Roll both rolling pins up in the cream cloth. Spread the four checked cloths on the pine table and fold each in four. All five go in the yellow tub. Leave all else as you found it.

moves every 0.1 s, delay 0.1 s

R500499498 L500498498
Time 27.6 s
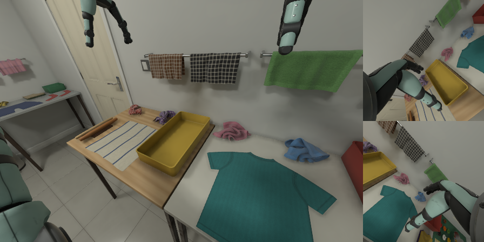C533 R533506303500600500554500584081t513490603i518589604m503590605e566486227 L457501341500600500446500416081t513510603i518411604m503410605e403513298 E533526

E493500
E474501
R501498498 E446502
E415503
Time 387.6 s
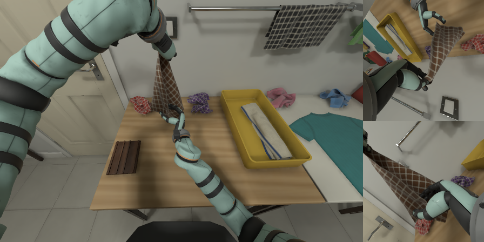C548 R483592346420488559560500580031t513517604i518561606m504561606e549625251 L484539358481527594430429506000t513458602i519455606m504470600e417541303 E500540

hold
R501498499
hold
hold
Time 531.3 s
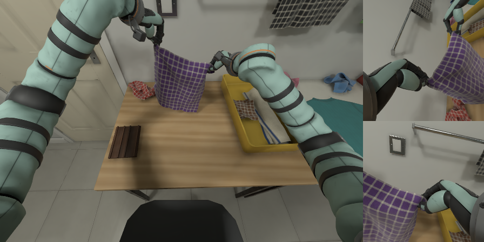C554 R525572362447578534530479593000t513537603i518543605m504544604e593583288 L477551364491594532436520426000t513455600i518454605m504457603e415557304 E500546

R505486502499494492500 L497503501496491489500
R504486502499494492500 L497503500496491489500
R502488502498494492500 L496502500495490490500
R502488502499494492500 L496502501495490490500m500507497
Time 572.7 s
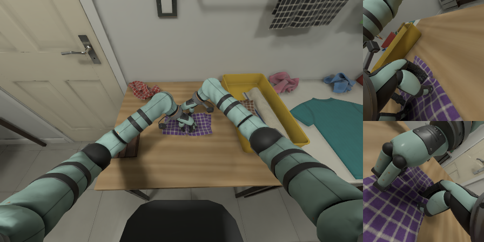C553 R505636357500600500400500504004t514534601i518548603m503553603e562591294 L505636335500600500400500504019t513476604i517445605m503443605e431601288 E500546

Rt499494502i500504502m500502502
Rt499491502i500507502 Lm500502500
Rt499491502i500507502m500503502 L499501499
Rt500494502m500501502 Lt500497500i500502500m500502500
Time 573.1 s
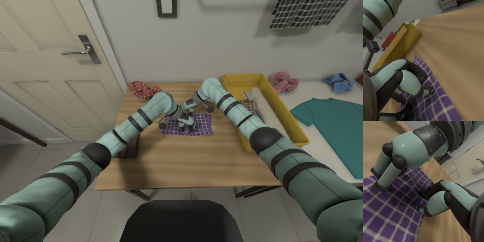C553 R505636357500600500400500504010t513529603i518550604m503553604e562591295 L505636335500600501400500504021t513478605i518444605m503444605e431601288 E500546

Rt500495501 Lt501490498i499507499m500503499
Rt500496501i500504501 Lt501483495i499511497m500505498
R501501499t500496501 Lt501484495i499511497m500506498
Rt500501500i500500501m500500501 Lt501486494i500510496m500506498
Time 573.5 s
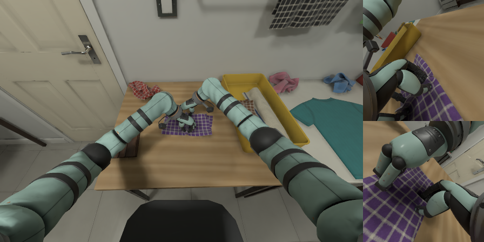C553 R505636357500600500400500504014t513526604i518553605m503553605e563591295 L505636335500600500400500504006t513468602i517451604m503448604e431601288 E500546

Rt501509498i500495499m500498499 Lt501490496
Rt501516495i500490497m500495498 L500500499t501492498i500506498m500502500
Rt501515495i500490496m500495498 Lt501494498i500504499
Rt501508497i500494498 L500501499t500495499
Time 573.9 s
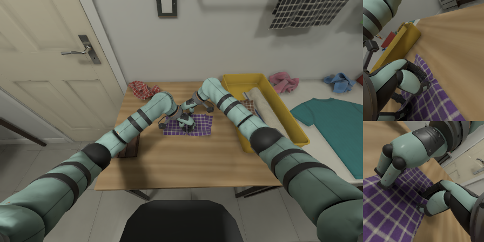C553 R505636356500600500400500504002t513534602i518548604m503550604e563591294 L505636335500600500400500504001t513465602i518452604m503451604e431601287 E500546

Rt500504499i500497499m500499500 Lt500498500i500503499
Rt500502500i500499500 Lt500500501i500501500m500500501
R500501499t500501500 L500501499t500502501
Rt500499501i500500501m500500501 Lt500503501i500500501
Rt500498501i500501501 Lt500503501
Rt500502500i500499500m500499501 Lt500498500i500502500m500501500
Rt500505498i500497499m500498500
Rt501511496i499493498m500496499 Lt501491497i499505498m500503499
Rt501514494i499491496m500495498 Lt502485494i499509496m500505498
Rt503522489i499486493m501492497 Lt503478489i499515493m501508496
Rt504527485i499483491m501490496 L500500499t504473485i499518491m501509496
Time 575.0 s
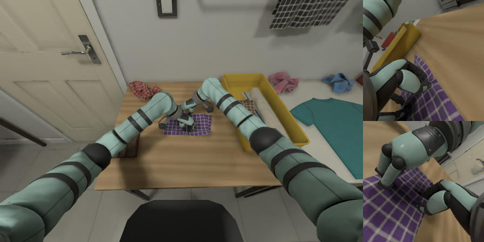C553 R505636357500600500400500504001t513534603i517546604m503548604e562591295 L505636335500600500400500504001t513467603i517454604m503453604e431601288 E500546

R501501499i499482491 Lt504473485m501509496
Rt503528485 L500501499i497518491
Rt503528484m500490495 Lt503472485
Ri500481490 Lt504472484i498519490m500509495
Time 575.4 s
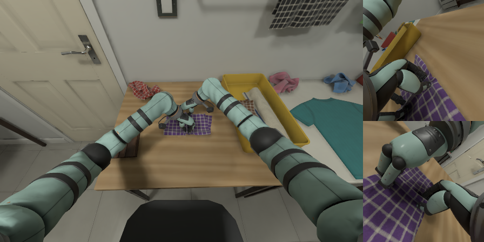C553 R505636356500600500400500504000t513534603i517547604m504547604e563591294 L505636335500600500400500504000t514466603i518454604m504454604e431601288 E500546

Rt504528484i500480490 Lm500510495
Li498520490
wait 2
Lt504471484
hold
R501500499 L500500500
hold
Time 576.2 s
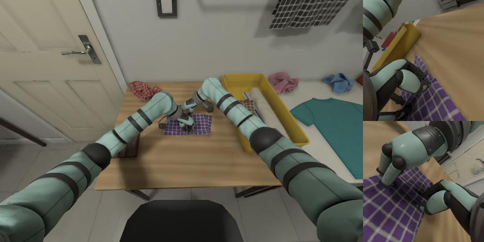C553 R505636357500600500400500504000t514534603i518547604m503547604e563591295 L505636335500600500400500504000t513466603i517454604m504454604e431601288 E500546

R500499499 L500499499
R500498499 L500498499
R500496499 L500497499i499521489
R500494499 L500495499
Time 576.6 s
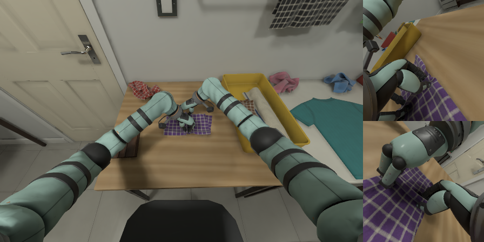C554 R505636356500600500400500504000t514534603i518547605m503547604e563591294 L505636334500600500400500504000t513466603i517454605m504455604e431601287 E500546

R500493498m501490495 L500493499i499521489
R500491498t503529484 L500491499m500510495
R500489499 L500489498
R500487499 L499487499
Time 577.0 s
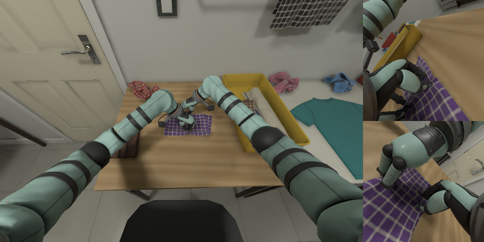C554 R505633356500600500400500504000t514535603i518547605m505546604e564590294 L505633334500600500400500504000t514466603i518454605m502455604e430600288 E500546

R500485498m499490495 L499485499t504470483
R500484499t503529483i498479489 L500484499
R500483499 L501483499
R500486499 L500486499i498521489
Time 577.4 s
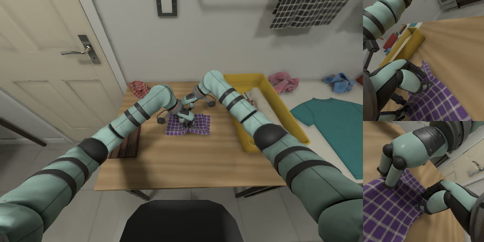C554 R505627356500600500400500504000t514535603i518547605m503546604e565588295 L505627334500600501400500504000t514466603i518454605m501456604e429597290 E500546

R500492499 Lm503509496
hold
hold
hold
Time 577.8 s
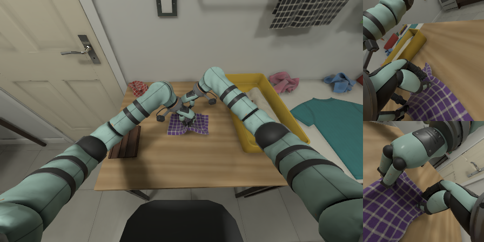C554 R505624356500600500400500504000t514535603i518547605m503546604e566587296 L505624334500600500400500504000t514466604i518454605m504456604e429596291 E500546

L500498498i498521489
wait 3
R500493499 L500494499
R499487499 L499488499
R498483499 L498483498
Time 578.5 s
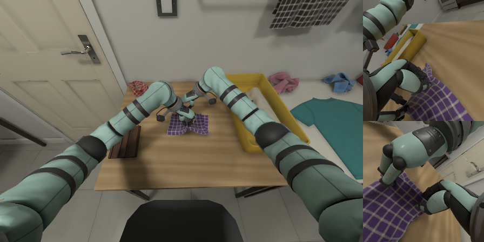C554 R505623356500600500400500504000t514535603i518547605m503546604e566587296 L505623334500600500400500504000t514466604i518455605m505456604e428595291 E500546

R497479499 L497480498
R496477499 L495479499
R494477499 L494478499
R492477499 L492478498
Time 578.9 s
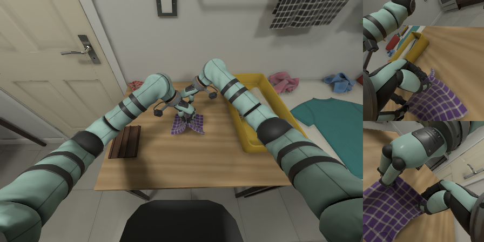C554 R504615356500600500400500504000t514535603i518547605m503546604e566583298 L503616334500600501400500504000t514466604i518455605m505456604e426592294 E500546

R491478499 L490478498
R489480499 L489480499
R487482499 L488482499e493493502
R485484499 L485484499e491495500
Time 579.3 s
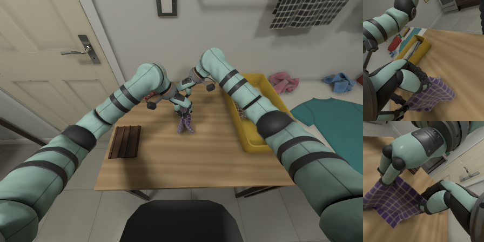C554 R499606356500600500400500504000t514535603i518547605m503546604e564579300 L499607334500600501400500504000t514466604i518455605m505456604e422587296 E500546

R484486499 L484486498
R485489499 L486490498
R489493499 L489493498
R495496499 L494496499
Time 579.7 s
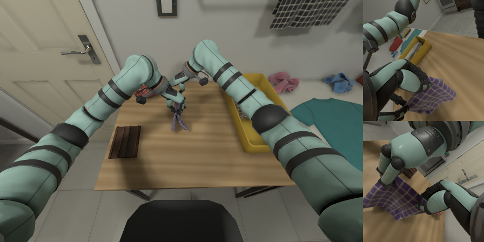C554 R493601356500600500400500504000t514535603i518547605m503546604e559574302 L493601334500600501400500504000t514466604i518455605m505456604e418584296 E500546

hold
hold
hold
hold
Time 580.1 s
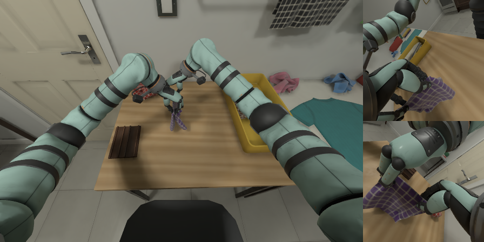C554 R491600356500600500400500504000t514535603i518547605m503546604e558574302 L491601334500600500400500504000t514466604i518455605m505456604e416584295 E500546

hold
hold
hold
hold
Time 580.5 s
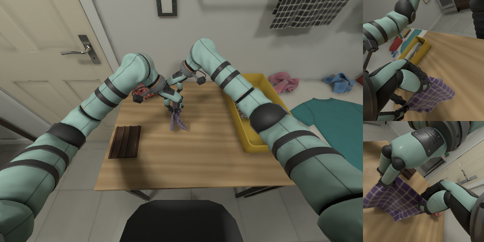C554 R491600356500600500400500504000t514535603i518547605m503546604e558574302 L491601334500600500400500504000t514466604i518455605m505456604e416584295 E500546

hold
hold
hold
hold
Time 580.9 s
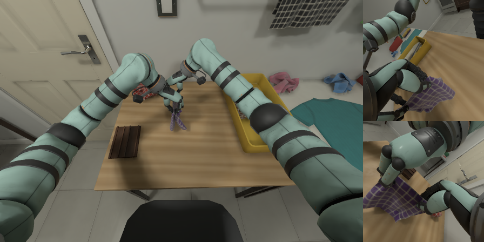C554 R491600356500600500400500504000t514535603i518547605m503546604e558574302 L491601334500600500400500504000t514466604i518455605m505456604e416584295 E500546

hold
hold
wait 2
R499498499501501503500 L499499498500500503500
R499499499501501506500 L498499498500500506500
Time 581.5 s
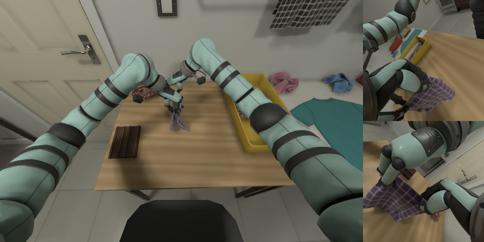C554 R491600356500600500400500504000t514535603i518547605m503546604e558574302 L491601334500600500400500504000t514466604i518455605m505456604e416584295 E500546

R499500499500500509500 L498500499500500509500
R499501499500500512500 L499501499500500512500
R500503499501500513500 L500503498501500513500
R502505499501500513500 L502504498501500513500
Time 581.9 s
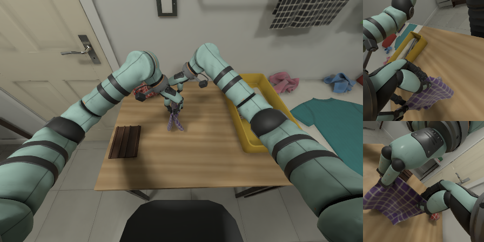C554 R490601356487599500401487505000t514535603i518547605m503546604e560579301 L490601334487599500401487504000t514466604i518455605m505456604e418579298 E500546

R503507499501500514500 L503506499500500514500
R504508499501500514500 L504508499501500514500m500510495
R506511499501500513500 L506510498501500513500
R508513499500500512500m501489495 L508512498500500511500
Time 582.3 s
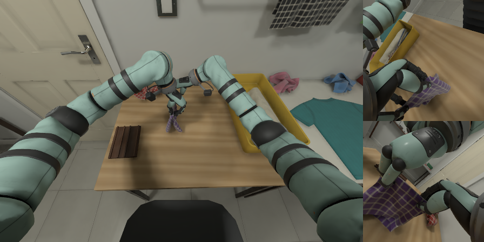C554 R490604356467594502406467504000t514535603i518547605m503547604e563587296 L490605335466594502406466504000t514466604i518455605m505456604e423573302 E500546

R510512499500500508500 L510511498500500507500
R511509499i498478489 L511509498501500504500
R512506499500500501500 L512508498t503469482
R513506498 L514506498
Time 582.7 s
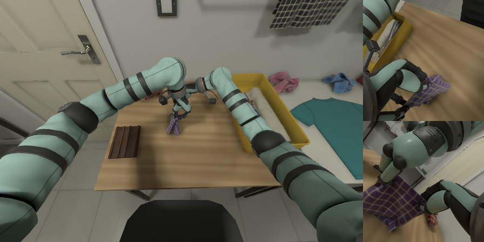C554 R494610356455590502411455504000t514535603i518547605m504546605e564593292 L494610334455589502411455504000t514466604i518455605m507456605e430572303 E500546

R514506499 L515505499500500500500
R515505499 L515505499e517506499
R515504499 L514504498e516506498
R514503499 L514504498
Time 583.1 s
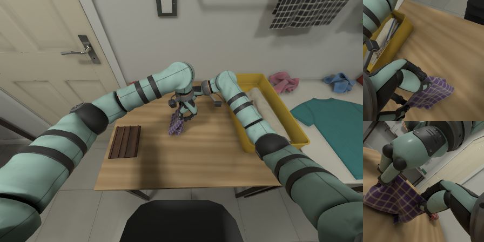C554 R500613356455589502411455504000t514535603i518547605m504546605e568595290 L500613334454589502411454504000t514466604i518455605m507456605e436574303 E500546

R511502499 L511502499
R507501499 L508501498
R503499499
L501499499
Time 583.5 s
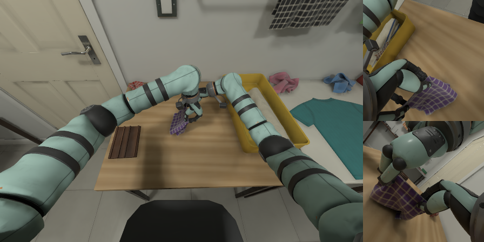C553 R505615356455589502411455504000t514535603i518547605m504546605e570596289 L505615335454589502411454504000t514466604i518455605m507456605e441575303 E500546

hold
hold
L499498498
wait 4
R502501499 L503500498
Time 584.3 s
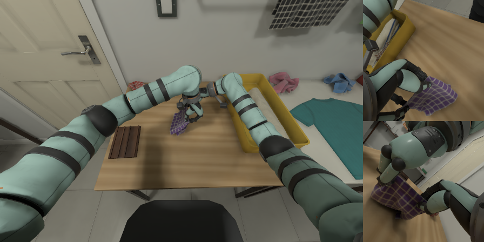C553 R506615356455589502411455504000t514535603i518547605m504546605e570596289 L506615334455589502411455504000t514466604i518455605m507456605e441575303 E500546

R506503499 L506502498
R509505499 L508504498
R511506499 L510505499
R511507500 L511506499
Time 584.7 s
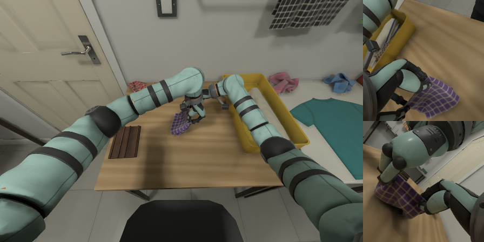C553 R509617356455589502411455504000t514535603i518547605m504546605e571596289 L509617334455589502411455504000t514466604i518455605m507456605e444576303 E500546

R511508500 L511507498
R511508499 L510508498
R510508499 L510508498
R509509499 L510509498500500499500
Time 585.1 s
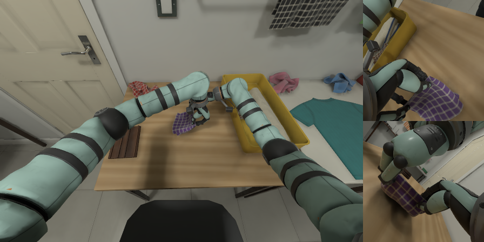C553 R514621356455589502411455504000t514535603i518547605m504546605e573597287 L513621334454589502411454504000t514466604i518455605m507456605e449577302 E500546

R509509499501500499500 L509510498
R509509499 L508510499500499498500
R509509499500500498500 L509509498
R509510499 L508510498501500498500
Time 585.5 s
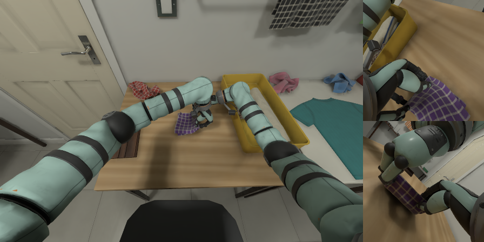C553 R518626356456590502410456504000t514535603i518547605m504546605e574598286 L518626334456590501410456504000t514466604i518455605m507456605e453579300 E500546

R508510500500500498500 L508510499501500497500
R506507500500500497500 L506507499
R504504499 L503505499500500498500
L501502498
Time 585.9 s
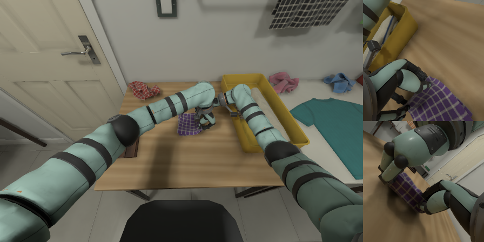C553 R521631356459591502409459504000t514535603i518547605m504546605e574598286 L521631334459591502409459503000t514466604i518455605m507456605e456580299 E500546

R500499499t503530483 L500500498
hold
Rm500489494
R499498499500500499500t503529483 Lt503469483
R500499499500500497500t502522489i498483492m500492496 L500499498500500498500t502476488i499516492m497507496
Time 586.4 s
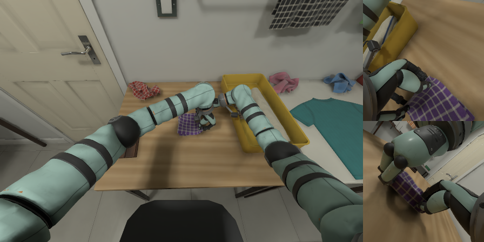C553 R522631356459591502409459504000t514535603i518547605m504546605e575598286 L522631334459591502409459504000t514466604i518455605m507456605e457581298 E500546

R502499499500500496500t500507497i499494497m500498498 L502499498500500496500t500491497i499505498m497501499
R503499499500500495500t498493501i499504500m500505500 L502499499500500495500t499506500i500494500m498493500
R503499499500500493500t498495501i497503500m500503500 L503499499500500494500t500504501i502497501m499495501
R503499499500500493500t498488501i498509500m500509500 L503499499500500493500t499511501i502491501m499490501
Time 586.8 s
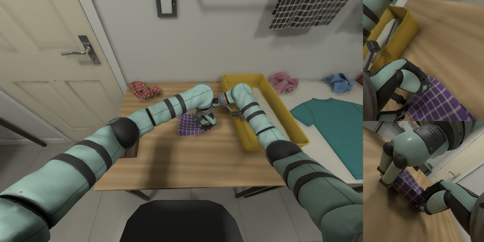C553 R523632356465594501406465504003t513533604i518548605m503548605e575598286 L523632334465594501406465504002t513468604i517453605m504452605e456582298 E500546

R503499498500500493500t499494501i499504501m500503501 L503499499500500493500t500505501i501496501m500496501
R503498498500500493500t500492500i500507500m500507500 L503499499500500493500t500508500i500492500m500493500
R504498499500500493500t500498500i500502500m500502500 L502499499500500493500t500501500i500499500m500500499
R504498499500500493500t500493500i500507500m500507500 L503499499500500493500t500506500i500494500m500495500
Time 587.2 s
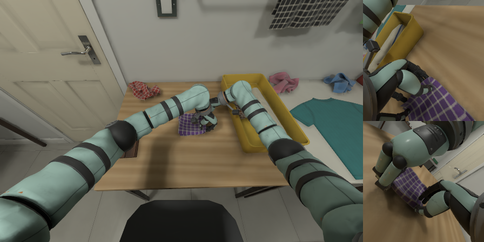C553 R525632356476597501403476504018t512524605i518555605m503555605e577596287 L526632334475597501403475504018t513476605i518445606m504445606e453585297 E500546

R504498499500500493500t500498500i500502500m500502500 L504499499500500493500t500501500i500499500m500499500
R505499499500500494500t500493500i500507500m500506500 L504499498500500493500t500507500i500494499m500493500
R505499498500500493500t500498500i500501500m500501500 L505499498500500493500t500501500i500499500m500499500
R504499498500500492500t500493500i500506500m500506500 L505499499500500492500t500506500i500494500m500494500
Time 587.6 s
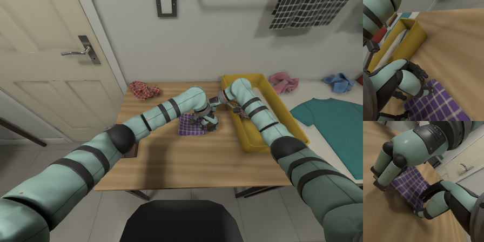C553 R528633356486599501401486504028t512519605i518560605m503560605e578595288 L528632334486599501401486504026t513480605i518441605m503441605e452588296 E500546

R504499499500500492500t500493500i500507500m500507500 L504500499500500491500t500508500i500492500m500492500
R504500499500500492500 L503500499500500492500t500508500
R503500499500500493500 L502501499500500493500
R502500499499500496500 L502500499
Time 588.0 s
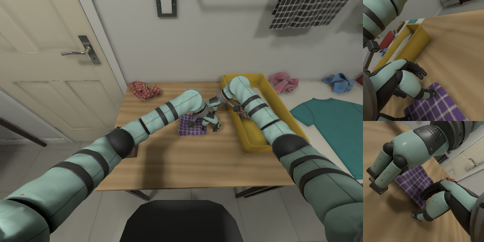C553 R531633356498600501400498504042t512512605i518567605m503567605e579593289 L531633334498600500400498504041t512487605i518434605m503433605e450591294 E500546

R502499499 L502499498
R501494498 L501494498
R500489498t501499500i500501500m500501500 L499489499t500501500i500499500m500499500
R498483499 L499484499
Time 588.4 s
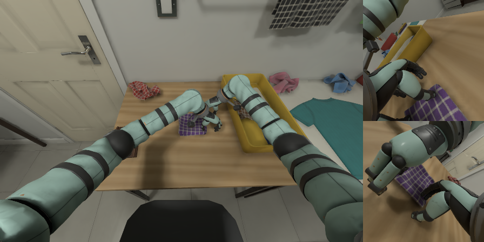C553 R532632356500600500400500504043t512512605i518568605m503568605e579592289 L531632334500600500400500504043t512489605i518433605m503432605e450592294 E500546

R498481499 L499481499
R499487499t500499500 L499487499
hold
L499498499
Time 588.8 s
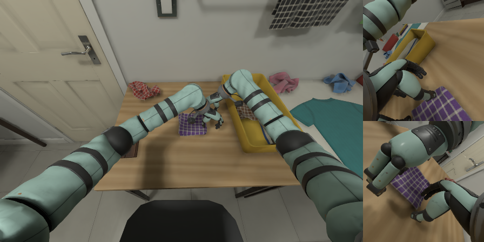C553 R531627356500600500400500504045t513511605i518568605m503568605e581590290 L532627334500600501400500504045t512489605i518432605m503432605e449590295 E500546

hold
hold
R499498498
L498498498
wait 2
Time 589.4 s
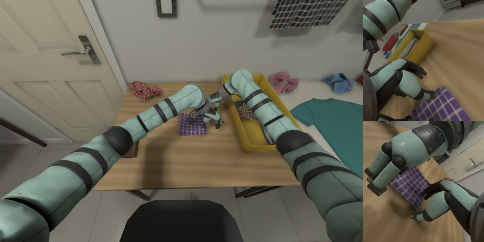C553 R531627356500600500400500504045t513510605i518568605m503568605e581590290 L531627334500600501400500504045t512489605i518432605m503432605e449590295 E500546

hold
R500495500 L492489498
R500492500 L485479497500499500500m500501500
R499491500 L478475498500496499500
R498492499 L471474499499494499500
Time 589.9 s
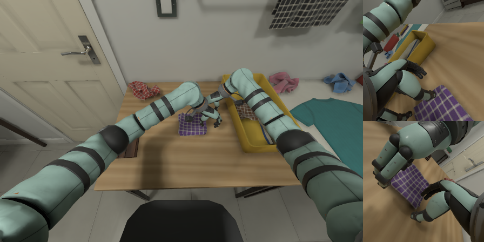C553 R532626356500600500400500504045t513510605i518568605m503568605e581589291 L528622333500600501400500503045t512489605i518432605m503432605e445589296 E500546

L467476500499491499500
R499497498t500499500m500501500 L466479502500488499500
R499497497 L465482503500485498500
R499497496i500501500 L464485504500483497500e467504492
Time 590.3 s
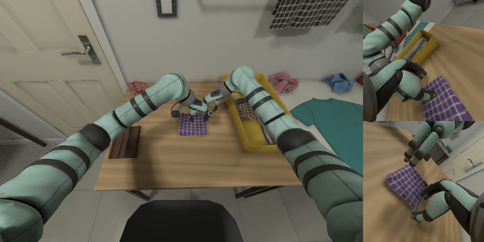C553 R532624356500600500400500504045t513510605i518568605m503568605e581588291 L515612334502600501401502489044t512489605i518432605m503432605e431588297 E500546

R499498495 L464487505501482497500e469505490
R499498495 L464489506501482497500e471503489
R499498495 L465491507501483498500
R499499494 L466492508501484498500
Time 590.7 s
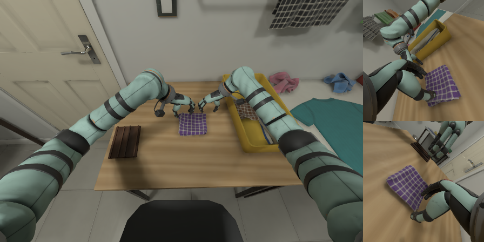C553 R531623355500600500400500504047t513510605i518569605m503569605e582589290 L499607337506600503407507463044t512489605i518432605m503432605e416589292 E500546

R498499493 L466493509500485498500
R498499492 L466493510501485498500
R498500490 L466494512501484499500
R498500489 L466495513501484499500
